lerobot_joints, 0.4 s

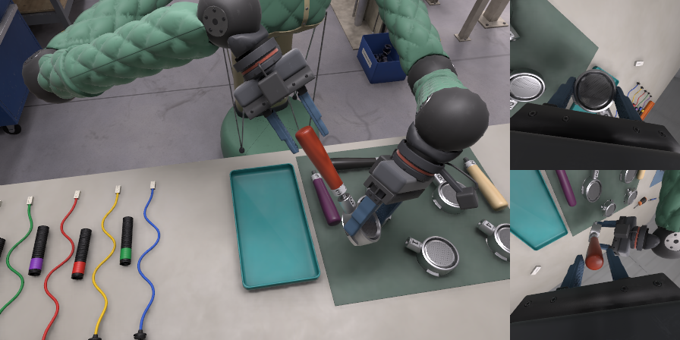R joints 71 55 -49 115 -109 75 -115, 813 -245 1106, 63 37 -69, 1 88 48, 42. L joints 65 2 -41 76 -123 92 65, 933 -174 986, 21 -51 -84, 16 -83 54, 69. Torso joints 563. Camera 1113 -421 1506, -55 16 -82, 31 95 -2
{"right_j1.pos": 70.8, "right_j2.pos": 54.6, "right_j3.pos": -48.7, "right_j4.pos": 115.2, "right_j5.pos": -109.4, "right_j6.pos": 74.6, "right_j7.pos": -115.0, "right_grip.pos": 38, "left_j1.pos": 65.3, "left_j2.pos": 2.1, "left_j3.pos": -40.6, "left_j4.pos": 76.0, "left_j5.pos": -123.3, "left_j6.pos": 91.8, "left_j7.pos": 64.7, "left_grip.pos": 63, "t1.pos": 563.0}

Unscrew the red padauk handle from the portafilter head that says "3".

{"right_j1.pos": 66.9, "right_j2.pos": 52.2, "right_j3.pos": -43.1, "right_j4.pos": 115.3, "right_j5.pos": -111.4, "right_j6.pos": 78.3, "right_j7.pos": -62.1, "right_grip.pos": 38, "left_j1.pos": 65.3, "left_j2.pos": 2.1, "left_j3.pos": -40.5, "left_j4.pos": 76.1, "left_j5.pos": -123.1, "left_j6.pos": 91.8, "left_j7.pos": 64.8, "left_grip.pos": 54, "t1.pos": 563.1}
